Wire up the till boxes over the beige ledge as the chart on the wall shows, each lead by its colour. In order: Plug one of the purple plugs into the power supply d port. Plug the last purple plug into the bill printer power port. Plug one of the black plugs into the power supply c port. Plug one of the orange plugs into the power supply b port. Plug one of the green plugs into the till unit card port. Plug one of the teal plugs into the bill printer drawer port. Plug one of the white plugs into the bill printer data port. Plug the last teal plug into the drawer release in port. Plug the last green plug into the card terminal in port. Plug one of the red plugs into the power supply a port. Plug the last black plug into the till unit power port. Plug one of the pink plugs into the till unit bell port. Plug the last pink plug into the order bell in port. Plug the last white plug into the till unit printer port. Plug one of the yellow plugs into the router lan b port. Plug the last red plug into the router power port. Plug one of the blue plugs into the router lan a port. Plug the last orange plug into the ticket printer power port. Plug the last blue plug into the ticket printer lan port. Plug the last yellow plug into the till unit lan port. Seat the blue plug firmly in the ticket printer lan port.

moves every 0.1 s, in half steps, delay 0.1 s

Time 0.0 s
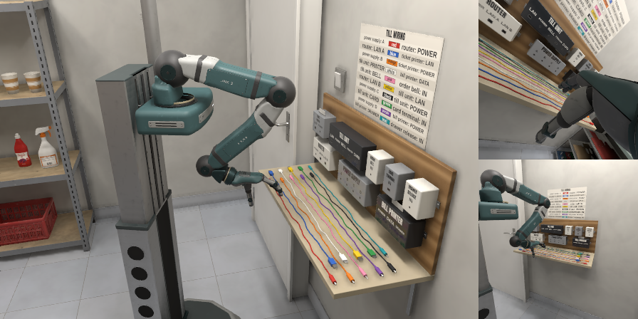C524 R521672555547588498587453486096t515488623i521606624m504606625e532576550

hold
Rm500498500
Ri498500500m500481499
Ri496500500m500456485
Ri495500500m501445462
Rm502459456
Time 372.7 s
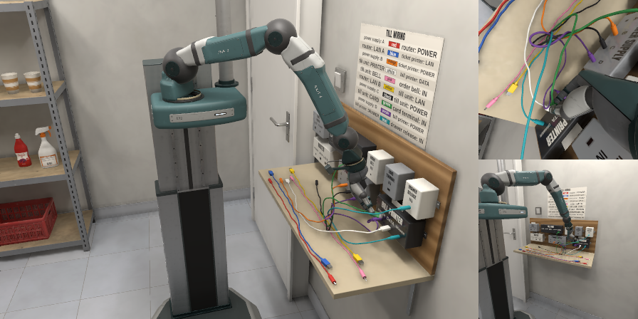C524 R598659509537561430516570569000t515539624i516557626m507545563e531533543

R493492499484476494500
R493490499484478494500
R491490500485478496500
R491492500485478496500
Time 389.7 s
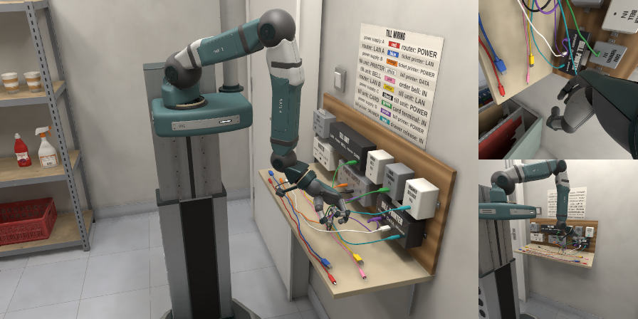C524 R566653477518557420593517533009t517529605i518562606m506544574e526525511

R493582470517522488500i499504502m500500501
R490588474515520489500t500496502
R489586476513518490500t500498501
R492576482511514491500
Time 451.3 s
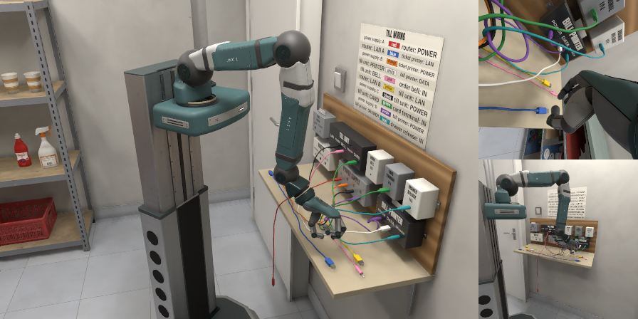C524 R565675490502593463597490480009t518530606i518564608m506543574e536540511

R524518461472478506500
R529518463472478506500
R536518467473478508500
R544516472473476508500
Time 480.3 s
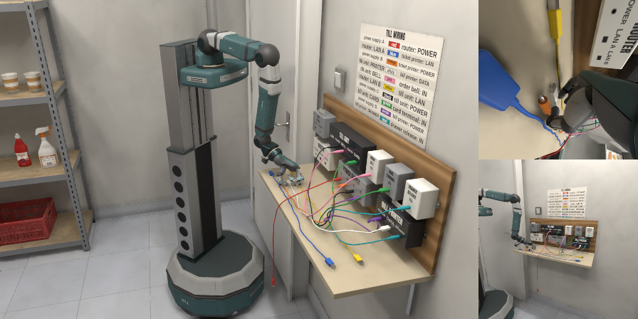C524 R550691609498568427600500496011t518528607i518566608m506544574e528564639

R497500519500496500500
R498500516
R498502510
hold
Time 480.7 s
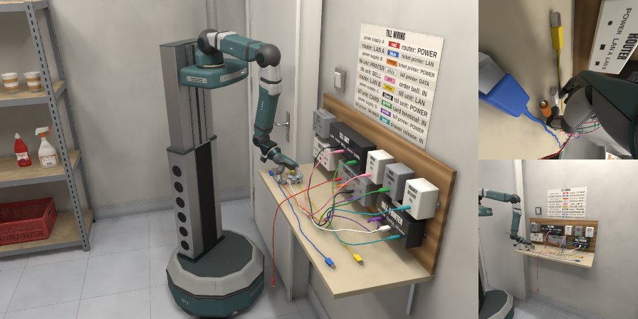C524 R550691612499568427600500498011t518528607i518566608m506544574e529564640

R500502500
hold
hold
hold
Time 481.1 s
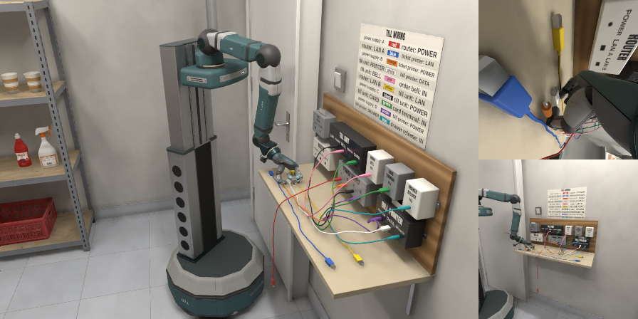C524 R549691612499568427600500498012t517528607i518566608m506544574e529565640

hold
R501502497t500505500i500495500
R501502493
Ri500495500
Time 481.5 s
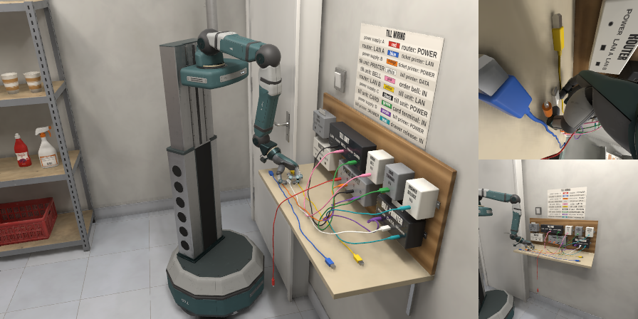C524 R550691612499568427600500498008t517530606i518564608m506544574e529565640

R501502497500500500500i501495500
Ri501495500
Rt501502500i501495500
Rt501503500i501495500
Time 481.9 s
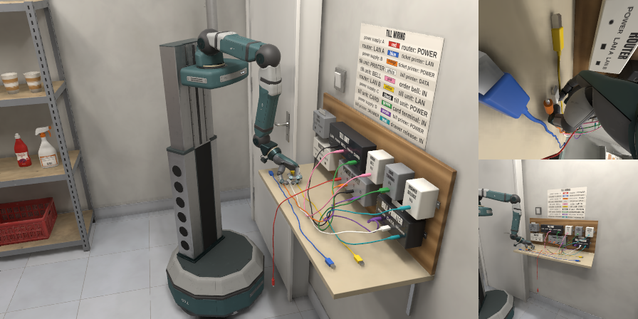C524 R550691612499568427600500498003t517533607i518559608m506544574e529564640

Rt500503500i500495500
Rt500503500i500495500
R497504499t500503500i500495500
R499500492i501495499
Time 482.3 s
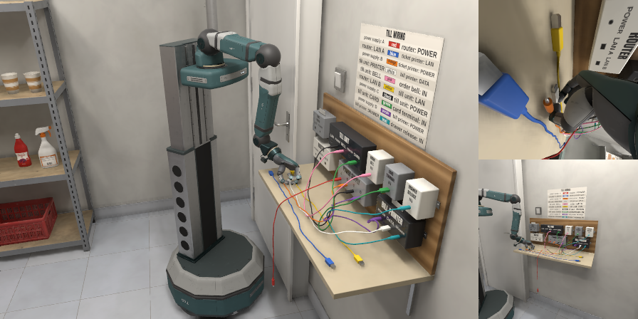C524 R550691612499568427600499498000t517536607i519555608m506544574e529564640

R501498482500502500500t500500499i500499500
R505498472500504500500t501502498i501497498m500500499
R506500469t501504497i501495497m500500497
R507500471500504500500t501503498i501496498
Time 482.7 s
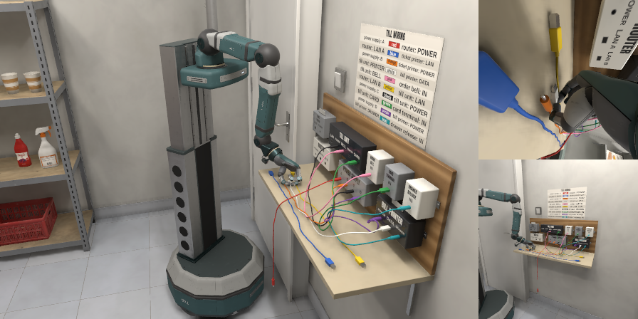C524 R550691608497568427600500496000t518537606i519553608m506544574e528564639

R505500476t500502499i500497499m500500497
R502498486m500500497
Rm500500497
Rt500503499m500500497
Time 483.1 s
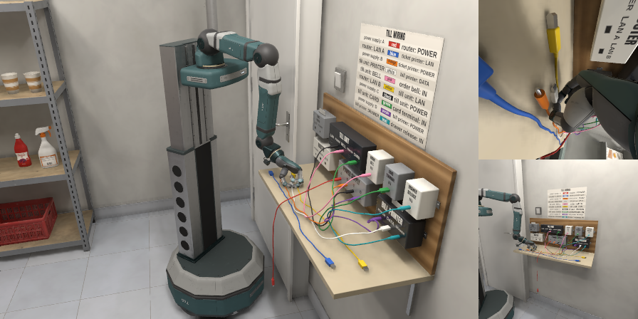C524 R551690604496568427600500494000t518537606i519552608m507544570e527563638

hold
hold
hold
Rt500502499i500499499
Rt500497500i499506500m500500502
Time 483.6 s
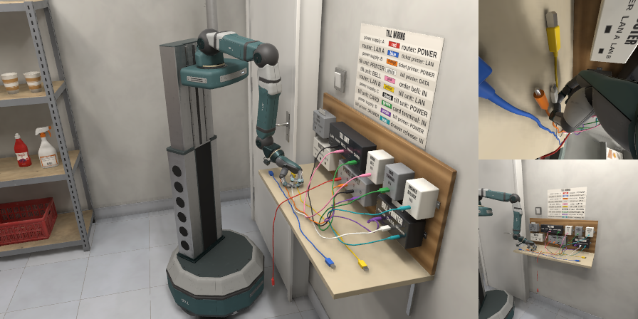C524 R551690604496568427600500494000t517537606i519552608m507544567e527563638

Rt500493501i499512500m500498504
Rt500491502i498512500m500498504
Ri499508500m500499503
Rt500497499m500501503
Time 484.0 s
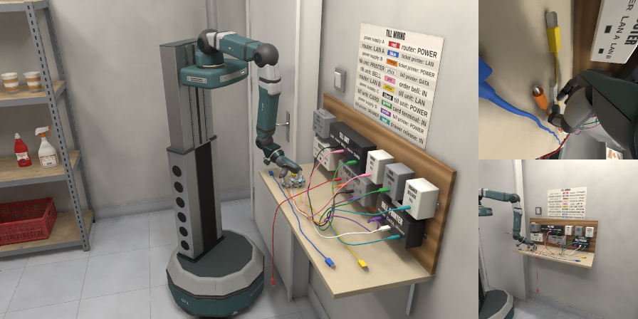C524 R551690604496568427600500494008t517530607i518564608m507542571e527563638

hold
Rt500500499
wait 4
R501500502
R501500506
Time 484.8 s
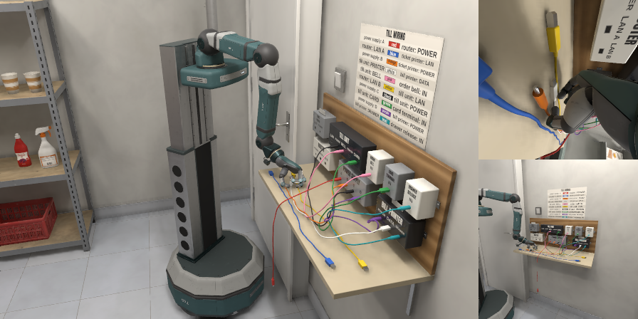C524 R551690604496568427600500494011t517528606i517565608m507543574e527563638

R500502511
R499502513503500501500
R499500513503500501500
R499500512
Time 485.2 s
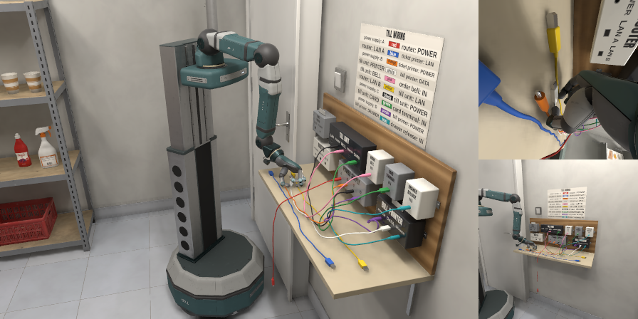C524 R551691605497569428600500495011t517528606i517566608m507543574e528563639

R500502509500500500500
R500506504
hold
R500504500501500502500
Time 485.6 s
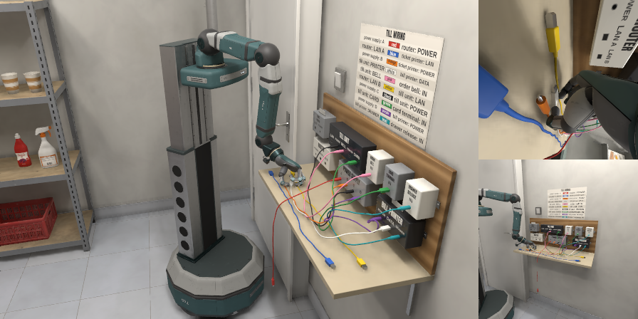C524 R551691607497569428600499495011t517528606i517566608m507543574e528563639

hold
hold
hold
R496504502
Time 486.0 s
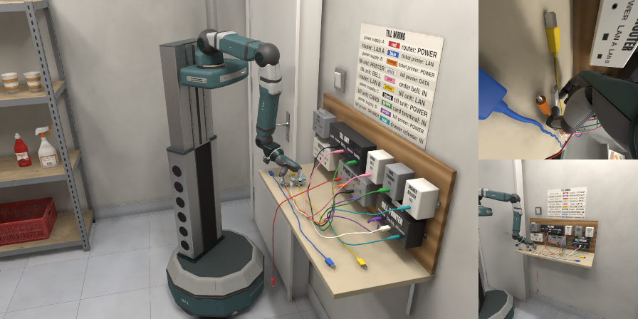C524 R552691607497569428600499495011t517528606i518565607m507543574e528563639

R493504503
R494504507
R498504514501498502500
R499504518
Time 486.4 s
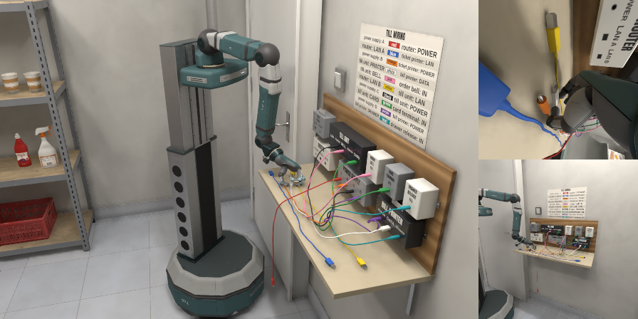C524 R551691608497569428600499495012t517528606i517567608m507543574e528563639

R500504515500496500500
R500506511
Ri500499500
hold
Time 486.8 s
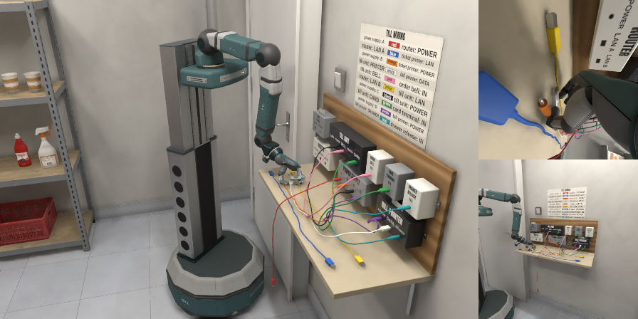C524 R551691610498569428600499497011t517528606i517566608m507543574e529564640

hold
R498498501502500504500t501505500i501495500
R500492500503502503500t500502499i500498499
R500494496505504502500t500504500i500496500
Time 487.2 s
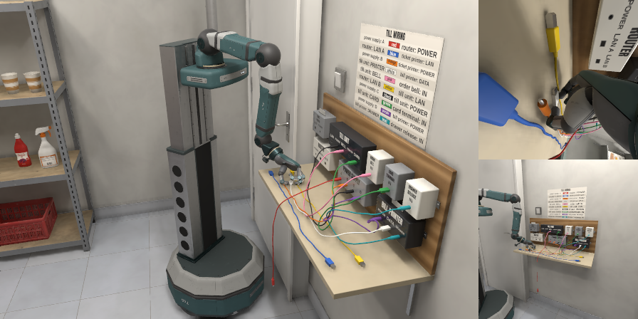C524 R551691610498570428600499497010t517529606i517565608m507543574e529563640

R499498492506504499500t500502499i500497499
R498498490506506499500t500502500i500498500
R496500491506506499500t501502498i501496498m500500499
R498504495504504500500t500500501i500500501m499500500
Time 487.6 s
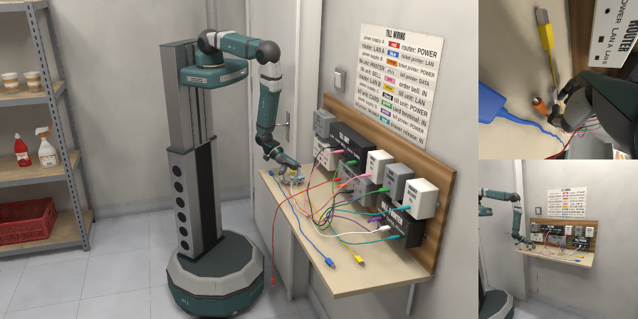C524 R551690609496573432600500494004t518533606i518561607m507543574e529561640

R499508498t500502499i500496499m500500499
R500508500t500499501i500501501m500501501
hold
R500502500i500502501
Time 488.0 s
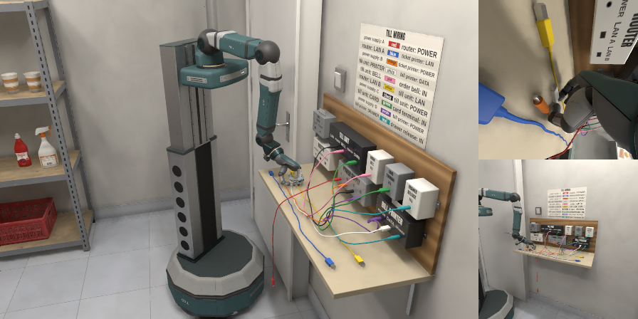C524 R551691609495574433600500492002t518534605i518559607m506543573e528561639

Rt500499501i500502501
Ri499502501
Rt500499501i499503501
Rt500504501i500496501
hold
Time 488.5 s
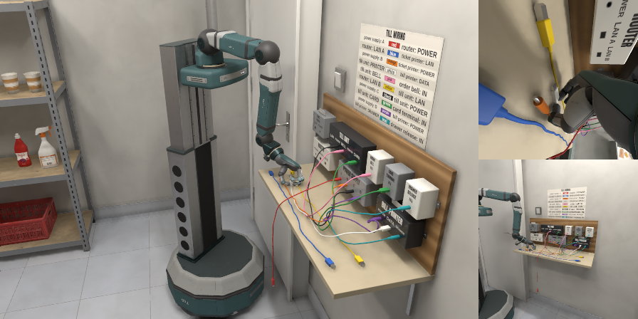C524 R551691609495574433600500492004t518534606i518561608m506544574e528561639

Rt500504500i501495500
Ri501494500
R497504499
Rt500501500i501495500
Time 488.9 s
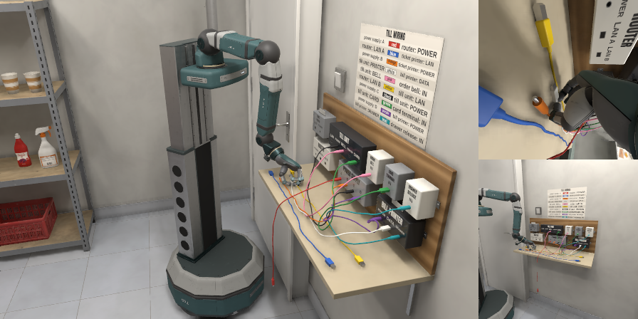C524 R551691609495574433600500492000t518538606i519557608m506544574e528561639

Rt500498500i500499499
Rt500501499i500496498m500500499
Rt501504497i501494497m500500497
Rt501506497i501493497
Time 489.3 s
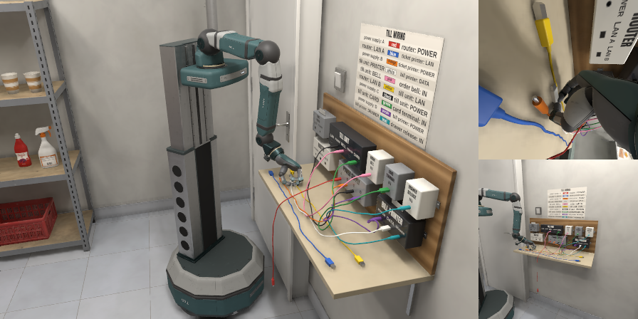C524 R551691608495574433600500492000t517537606i519554608m507544574e528561639

Rm500500497
Rm500500497
Rm500500497
Rm500500497
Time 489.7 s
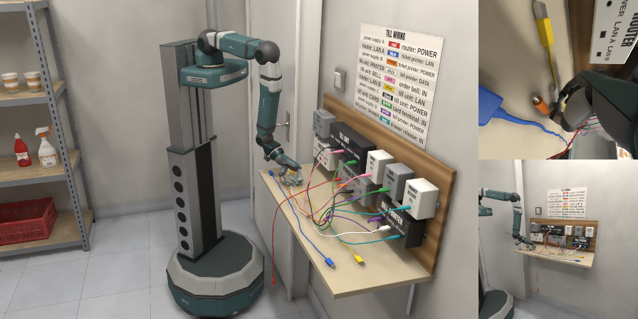C524 R551691608495574433600500492000t518538606i519553607m507544570e528561639

Rm500500497
Rm500500497
R498502501m500500497
R498498501m500500497
R498492501
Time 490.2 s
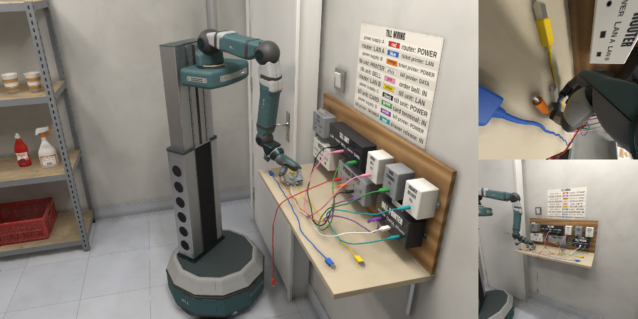C524 R551691609495574433600500492000t518538606i519553607m507544564e528561639

R497492497511508500500t501504498m500501498
R497494493521516497500t500502499i500497499m500501499
R497498493526520495500m500500501
R499498492528522494500m500499503
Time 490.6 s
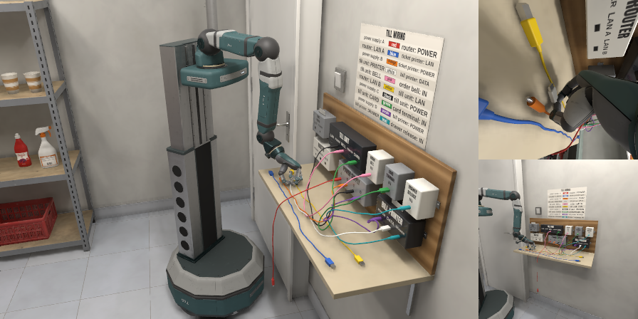C524 R550690608491581442599500484000t518538606i519552608m507545563e528558638

R499500492528524494500
R499500492525526493500m500500502
R497500493523526492500
R497498493522526490500
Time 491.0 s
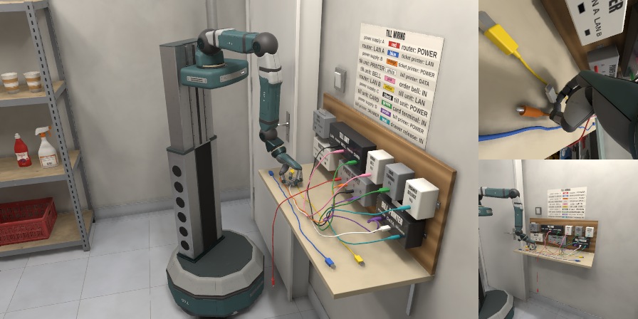C524 R549690607486591461594500466000t518538606i519552608m507544566e526553637

R498498495522528490500
R498500495519528489500
R498500495519528489500
R498500495518528487500
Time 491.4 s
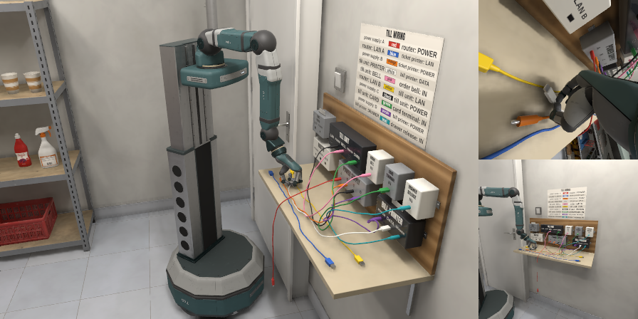C524 R549691607487597479585500448000t517538606i519552608m507544566e524551636

R498500495517528488500
R498500495516528486500
R498500495515530485500
R498500495513530485500
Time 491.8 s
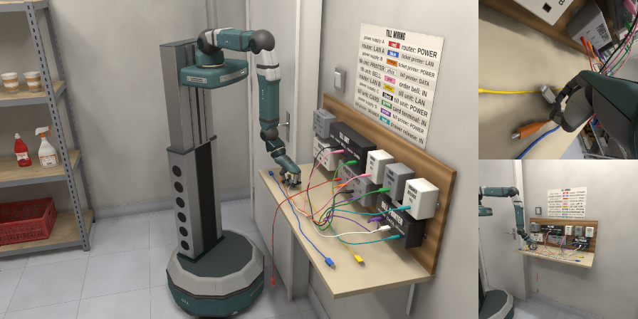C524 R549691606494600493572500430000t517538606i519552608m507544566e523550635

R498500495513530485500
R496500495512530484500
R496500495510530483500
R496500495510528483500
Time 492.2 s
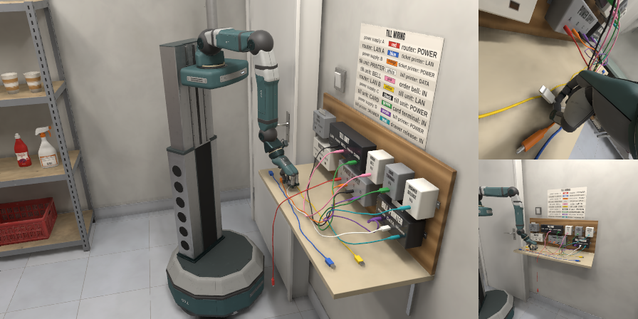C524 R549691606506600503554500416000t517538606i519552607m507544566e522551633

R498502495510528483500
R498502495509528481500
R496500495508528479500
R496500495505528478500
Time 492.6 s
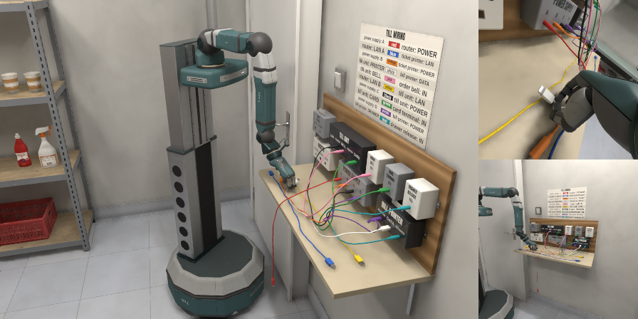C524 R549691605521598508535500406000t517538606i519552607m507544566e520552632

R496502495505528478500
R496502495505526478500
R498502496505526476500
R498500495501526473500
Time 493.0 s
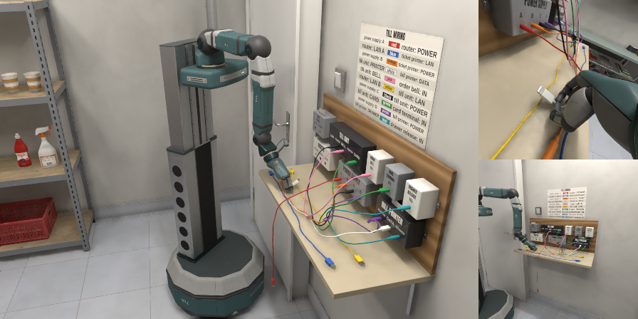C524 R549691604538592506515500401000t517538606i519551607m507544566e519555631

R498500495501524473500
R496502495502522475500
R498500496499514483500
hold
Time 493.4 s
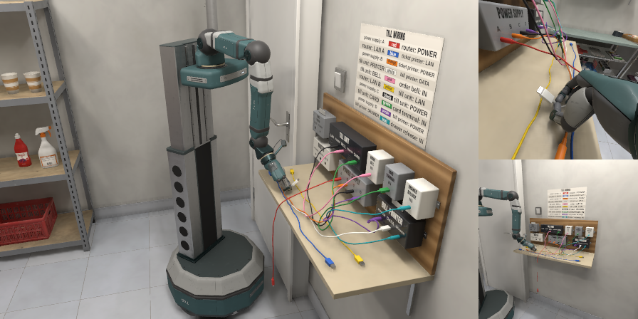C524 R549690602555583499498500400000t517538606i519551607m507544566e518560631

R500500500
hold
Rm500500501
R498502496500502500500
